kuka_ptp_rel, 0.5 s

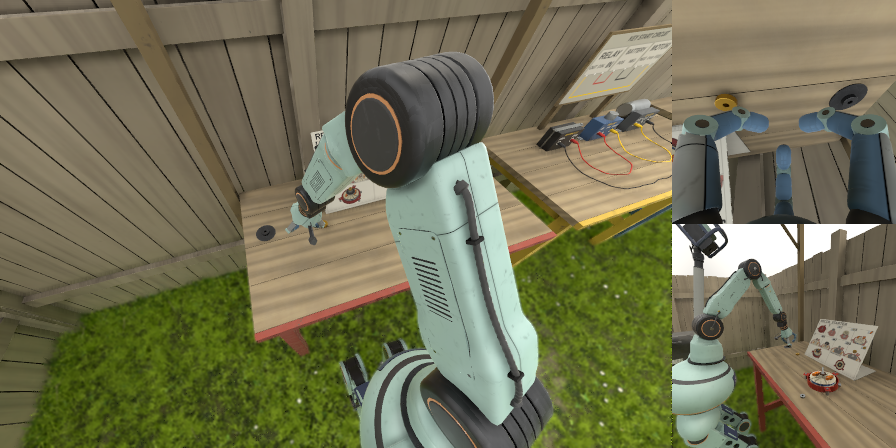R joints -15 27 113 -7 5 -37, 521 150 874, 42 13 -90, 46 82 34, 38, tips 0 -27 132, 23 13 132, -23 13 132. Torso joints 253. Base. Camera 44 187 1492, 56 -19 -81, -32 -95 0

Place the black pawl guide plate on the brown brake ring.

PTP_REL {A1 -8.63, A2 7.41, A3 -9.61, A4 -1.30, A5 -0.05, A6 10.26}
GRIP(37.3)
